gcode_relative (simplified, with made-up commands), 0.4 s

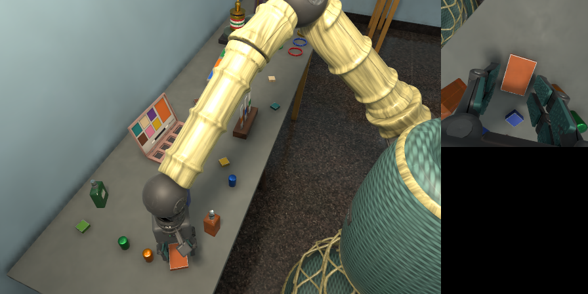R 605 222 52, 0 -1 -100, 88 47 0, 54. Camera 395 515 795, 21 -64 -74, -95 -31 0

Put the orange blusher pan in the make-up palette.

G91 G1 X0.7 Y3.5 Z-10.7 A0.0 B0.0 C0.0 S53.4
